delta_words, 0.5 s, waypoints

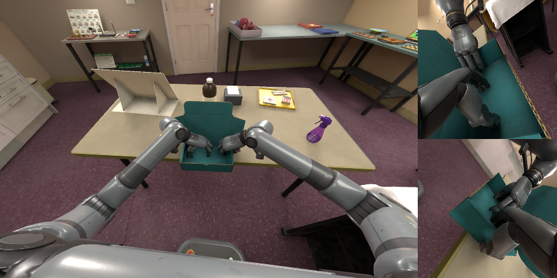R 100 565 410, 4 96 27, -100 2 4, 25, tips 17 29 123, 26 70 124, 6 70 124, -14 68 121. L -44 570 400, 1 100 -1, -98 1 -19, 65, tips 17 -5 123, 27 -85 125, 6 -87 124, -16 -87 121. Base. Head 6 49. Camera 1308, 0 75 66, 100 0 0

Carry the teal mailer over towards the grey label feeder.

R right 2 down 2 away 1 tipaway 0 close 17t502518495i499489498m500494499r500496499 L left 3 down 15 near 1 tipnear 1 close 3t500498500i500498500m500501501r500500500 B500500500 E499500
